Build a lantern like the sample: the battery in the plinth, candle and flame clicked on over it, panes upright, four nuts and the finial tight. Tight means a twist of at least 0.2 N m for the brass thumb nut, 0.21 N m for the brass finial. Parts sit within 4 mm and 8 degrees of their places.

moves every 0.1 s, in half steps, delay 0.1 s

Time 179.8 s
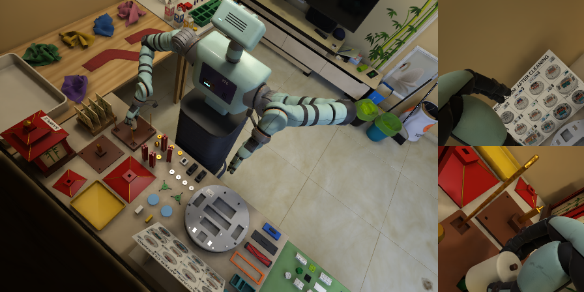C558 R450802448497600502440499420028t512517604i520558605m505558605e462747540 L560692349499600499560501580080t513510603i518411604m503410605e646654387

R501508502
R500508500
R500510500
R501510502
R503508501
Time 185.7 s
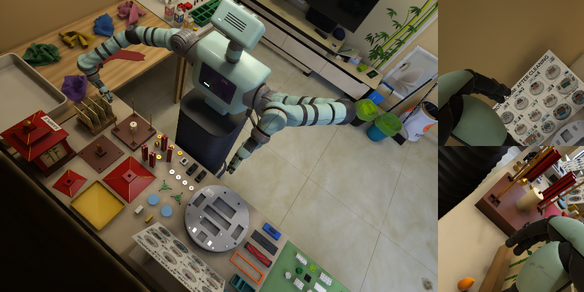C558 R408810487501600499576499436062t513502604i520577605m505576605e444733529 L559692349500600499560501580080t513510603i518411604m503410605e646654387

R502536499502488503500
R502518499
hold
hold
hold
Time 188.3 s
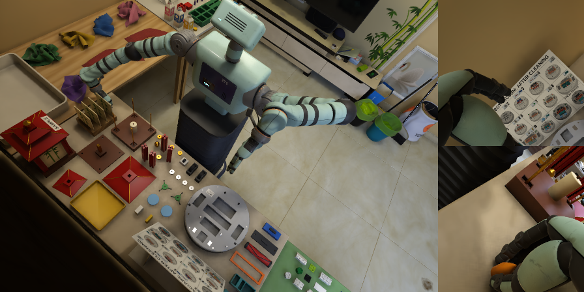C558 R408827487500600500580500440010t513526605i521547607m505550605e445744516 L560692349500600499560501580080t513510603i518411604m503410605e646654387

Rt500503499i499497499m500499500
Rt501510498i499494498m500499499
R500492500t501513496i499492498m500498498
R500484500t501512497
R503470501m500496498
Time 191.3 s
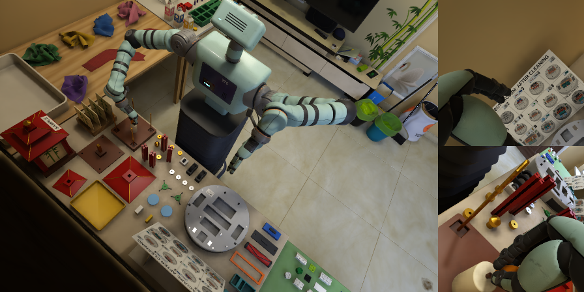C558 R451800449500600500580500440004t514529604i520541605m505550605e444734528 L560692349500600499560501580080t513510603i518411604m503410605e646654387

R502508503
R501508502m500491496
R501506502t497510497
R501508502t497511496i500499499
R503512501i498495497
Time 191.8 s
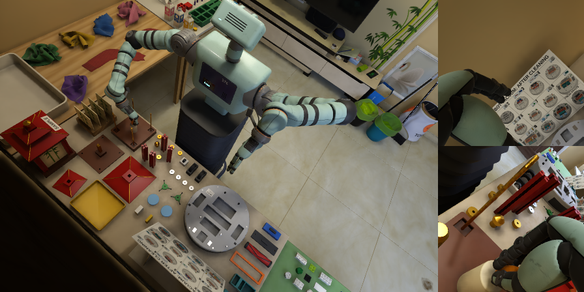C558 R451803449500600500580500440004t513529604i520541605m505550605e445735528 L560692349499600499560501580080t513510603i518411604m503410605e646654387

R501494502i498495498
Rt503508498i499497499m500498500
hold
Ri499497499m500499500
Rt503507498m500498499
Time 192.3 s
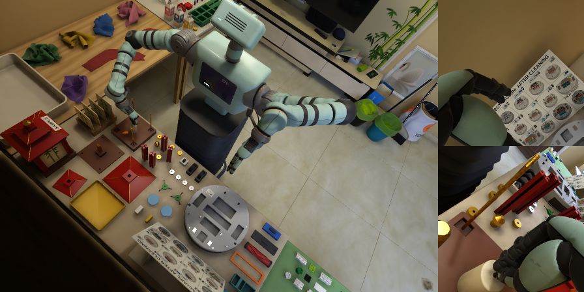C558 R451803449500600500580500440000t511536603i519540605m505544604e445735528 L560692349500600499560501580080t513510603i518411604m503410605e646654387

hold
Ri499495498m500497499
Rt502506498i499497499
Rt502496501i502509502m499496497
Rt501481504i501526504m499490481
Rt499466503i497537502m499490468
Rt500463500i493539497m501496468
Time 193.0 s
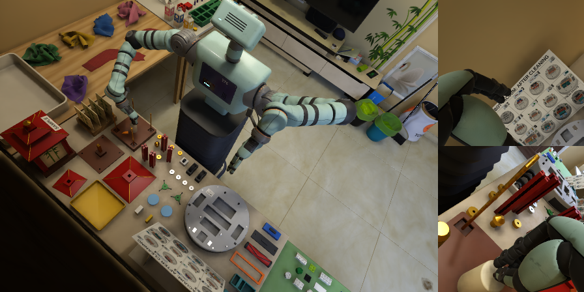C558 R451803449500600500580500440007t513526606i521555608m504536591e445735528 L560692349500600499560501580080t513510603i518411604m503410605e646654387

Rt501472498m501503478
Rt501482497i495515496
hold
hold
hold
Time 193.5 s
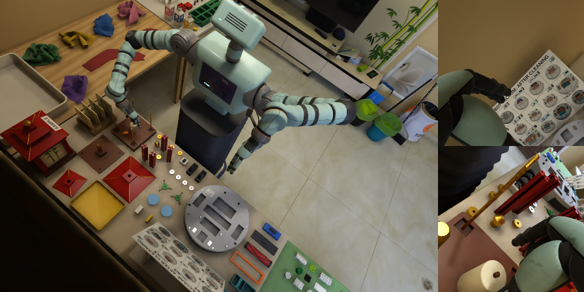C558 R451803449500600500580500440058t513491604i513587605m505537563e445735528 L560692349500600499560501580080t513510603i518411604m503410605e646654387

R503470501
R503440501
R501420502
R501406502
R503406501
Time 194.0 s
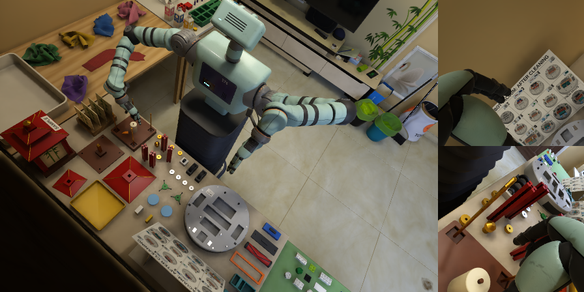C558 R451789449499600500580501440061t513489603i512588604m505537562e441724530 L560692349500600499560501580080t513510603i518411604m503410605e646654387

R503418501
R501450502
R501482502
hold
hold
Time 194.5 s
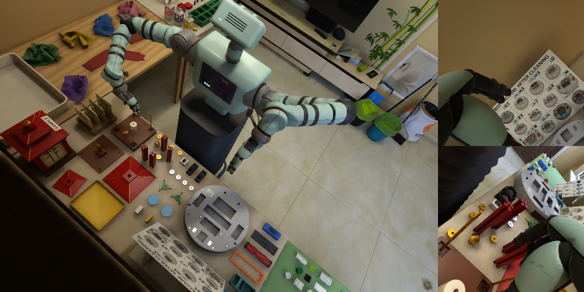C558 R451775449500600500580500440061t513489603i512588604m505537562e439716531 L560692349500600499560501580080t513510603i518411604m503410605e646654387

B500499500
B500492500
B501479500
B501465500
B501453500
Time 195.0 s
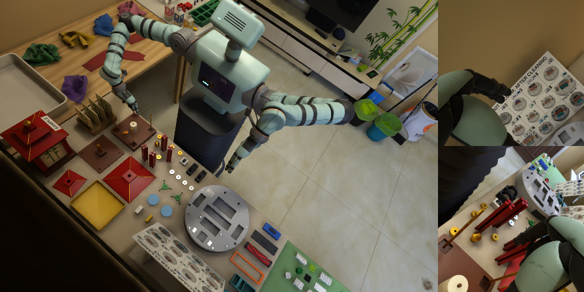C558 R446774453499600501580501440061t513489603i512588604m505537562e432716536 L555693352499600500560501580080t513510603i518411604m503410605e638653393

B502446500
B502444500
B501447500
B501454500
B501465500
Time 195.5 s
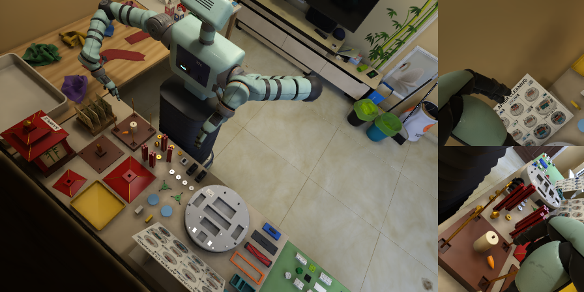C558 R419776472500600500580500440061t513489603i512588604m505537562e409717553 L527691372500600499560501580080t513510603i518411604m503410605e615654409

B501480500
hold
hold
hold
hold
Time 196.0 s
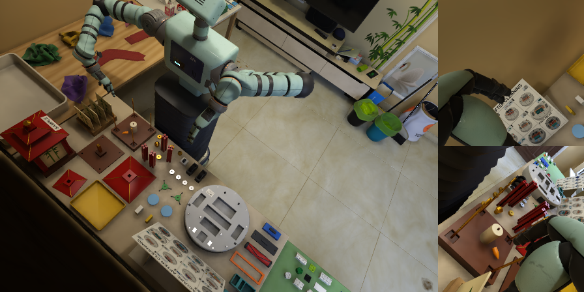C558 R417775473500600500580501440061t513489603i512588604m505537562e404717556 L526692373499600499560501580080t513510603i518411604m503410605e612654412

hold
hold
hold
hold
hold
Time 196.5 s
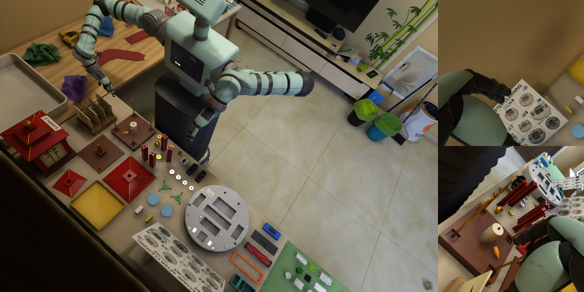C558 R416775474500600500580500440061t513489603i512588604m505537562e404717556 L524692374500600499560501580080t513510603i518411604m503410605e611654412

hold
R519506481498502501500t500507501i500497501
R535520461494504502500t500513501i500491501
R548528445489508502500t500515501i500488501
R560536433486512504500t500513500i500490500
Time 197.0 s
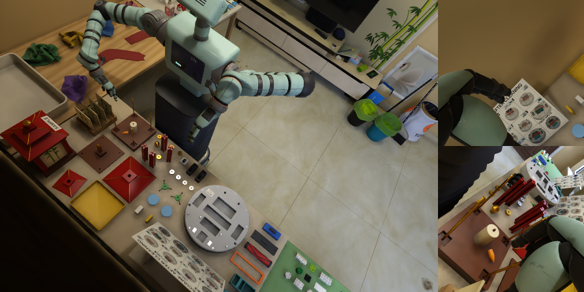C558 R423780466499600496578499437044t513501604i512579607m505537562e405724551 L525692374500600499560501580080t513510603i518411604m503410605e611654412

R567546426484514505500t500513500i500494499
R569558425483514506500t500514500i500493499
R562568434481514507500t500512500i500490500e551600468
R552574448481514507500t500503500i500489500
R535572466485512507500t500502500
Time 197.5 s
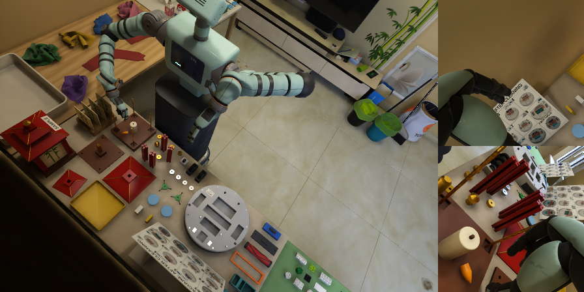C558 R438795448493598484570493429021t513518605i512566606m505537562e411744542 L525692373500600499560501580080t513510603i518411604m503410605e611654412

R521566482489510505500t500502500i500494500
R511554491493506504500t500502499i500496499
R504542500495504503500t500507499i501492499m500500498
R501524502t499500500i500498500m500499500
R501506502t500503499i500495499m500500499
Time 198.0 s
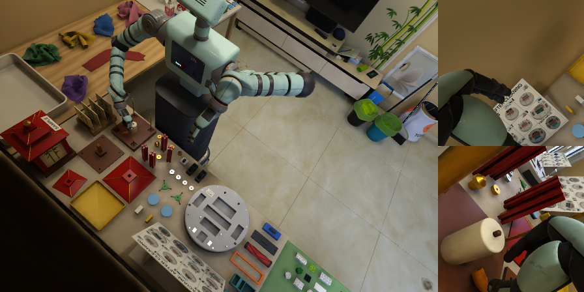C558 R442811444489597477566490425012t513521604i513556605m505537561e423757540 L525692374499600499560501580080t513510603i518411604m503410605e611654412

Rt500498500i500502500m500500501
hold
R498500501t500496501i500506501
R496512498
R495522496
R495526496
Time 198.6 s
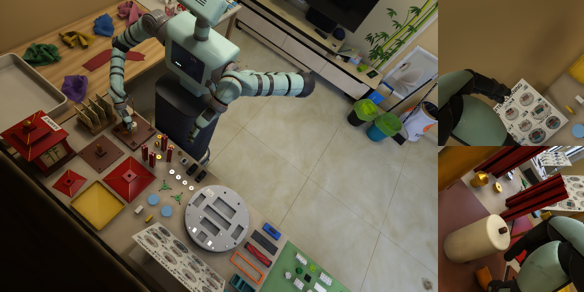C558 R442814443489597477566490425017t512518604i513561606m505536562e424758539 L525692374499600499560501580080t513510603i518411604m503410605e611654412

R497524495500502500500
R498518497
R496514498
hold
hold
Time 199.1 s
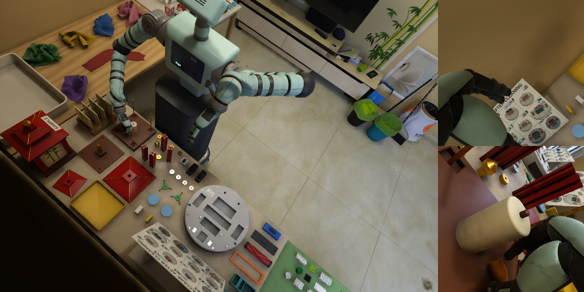C558 R441819442489597477565490425018t513518604i513561606m505536562e425760538 L525692374499600499560501580080t513510603i518411604m503410605e611654412

R501500502
Rt500499500
Rt501504500i500496500
Rt501505500i500494500
R500500500i500494500
Rt501506500i500494500
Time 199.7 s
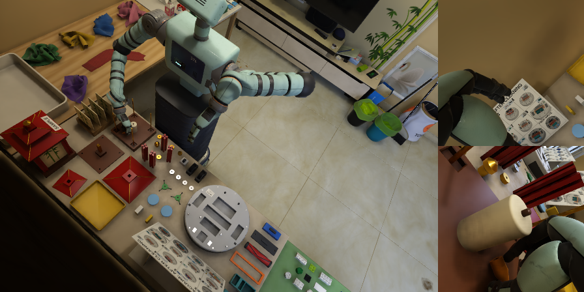C558 R441819442488597477565490425015t512519605i513556606m505536562e425760538 L525692374499600499560501580080t513510603i518411604m503410605e611654412

Ri500494500
Rt500506500i500493500
Rt501507500i501493500
Rt501508499i501493499
Rt501509499i501493499
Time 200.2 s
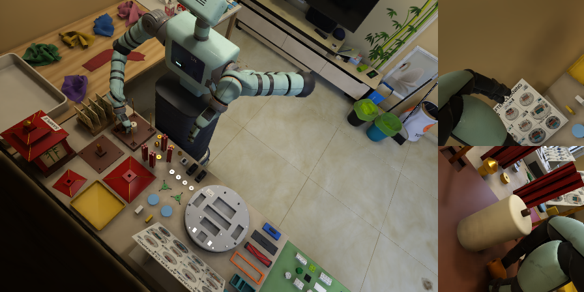C558 R440819442488597477565490425009t512521606i514548606m505536562e425760538 L525692374499600499560501580080t513510603i518411604m503410605e611654412

Rt501506499i500497499
Rt501510498i501494498m500500499
R500502500t502514496i502490496m500500497
Ri502490496
Rt502514496i501489496m500500497
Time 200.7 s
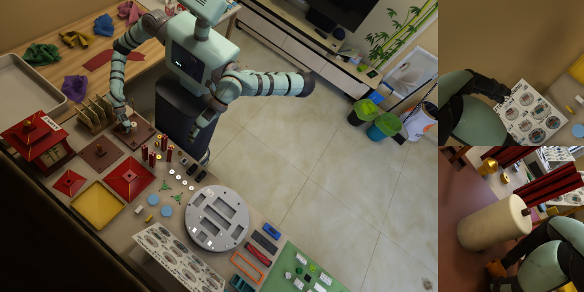C558 R440820442488597477565490425006t512523605i514546606m505536560e425760538 L525692374499600499560501580080t513510603i518411604m503410605e611654412

R502500499i501489496m500500497
R502496499
R500492500m500500497
R500486500
R501480502
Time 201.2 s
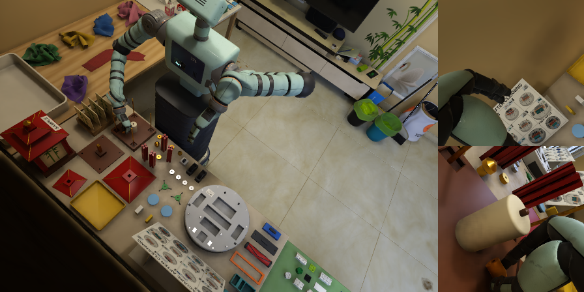C558 R440818442488597477565490425005t511523605i514546606m505537556e424759538 L525692373499600499560501580080t513510603i518411604m503410605e611654412

R501474502m500500498
R501472502e498498504
R501480502
Rt503513497m500501499
hold
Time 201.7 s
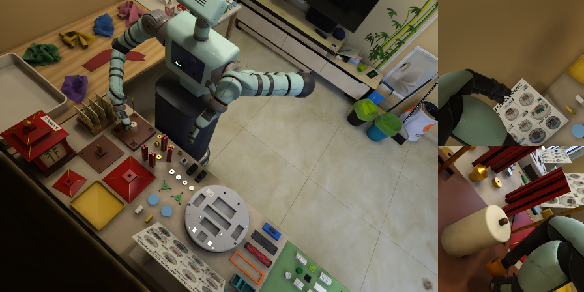C558 R441814442488597477565490425005t512524605i514546606m505537554e424759539 L525692374499600499560501580080t513510603i518411604m503410605e611654412

hold
R499472506502504499500
R495446515504508500500
R486438537508512497500
R475444561508516495500
